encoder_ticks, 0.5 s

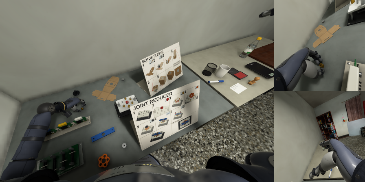R joints 47 87 -6 131 35 -93 119, 470 -467 585, 91 -5 -40, 8 -95 31, 96, tips 15 -12 123, 21 106 124, 4 106 125, -13 107 122, -28 104 102. L joints -3 37 6 97 55 -58 -28, 493 375 19, 8 -3 -100, -91 39 -9, 22, tips 15 -29 124, 24 -67 125, 7 -65 125, -10 -40 66, -22 -40 59. Torso joints 672. Base. Camera 125 -5 655, 62 -4 -79, -6 -100 0
2578,3034,1982,3543,2448,989,3407,96,15,-12,123,21,106,124,4,106,125,-13,107,122,-28,104,102,2017,2466,2112,3153,2678,1388,1731,22,15,-29,124,24,-67,125,7,-65,125,-10,-40,66,-22,-40,59,672,0,0,2048

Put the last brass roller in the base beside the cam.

2577,3034,1982,3543,2448,989,3407,96,15,-12,123,21,106,124,4,106,125,-13,107,122,-28,104,102,2016,2465,2110,3151,2677,1391,1729,10,15,-36,124,24,-62,125,7,-58,125,-10,-40,66,-21,-40,59,672,0,0,2048
